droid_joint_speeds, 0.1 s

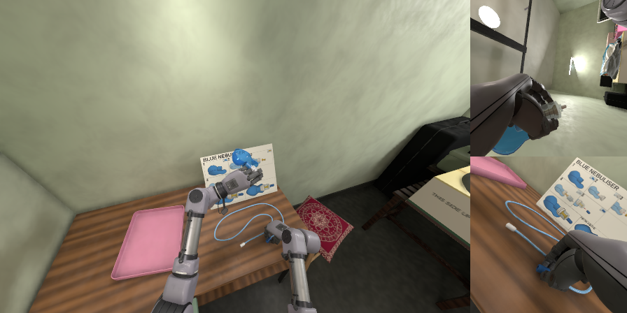R joints 22 -8 82 23 -72 -40, 584 -119 16, 3 12 -99, 75 65 10, 7, tips 14 34 124, 21 56 126, 5 56 125, -11 40 60, -27 37 55. L joints 35 -9 84 83 -56 -111, 692 -27 331, 80 -57 -18, 30 63 -72, 28, tips 15 -27 123, 23 -71 125, 5 -70 124, -12 -43 56, -28 -40 51. Torso joints 469. Base. Head 6 40. Camera 245 9 793, 76 8 -64, 10 -99 0

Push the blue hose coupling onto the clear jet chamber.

[0.05, -0.04, 0.39, -0.09, -0.41, 0.19, 1.00, 0.002, 0.021, 0.000, 0.000, 0.000, 0.000, 0.000, 0.000, 0.000, 0.000, 0.010, -0.019, 0.000, 0.010, -0.018, 0.01, 0.00, -0.02, 0.01, 0.00, -0.01, 0.86, 0.000, 0.000, 0.000, 0.000, 0.000, 0.000, 0.000, 0.000, 0.000, 0.000, 0.000, 0.000, 0.000, 0.000, 0.000, 0.001, 0.000, 0.000, 0.00, 0.00, 0.00]
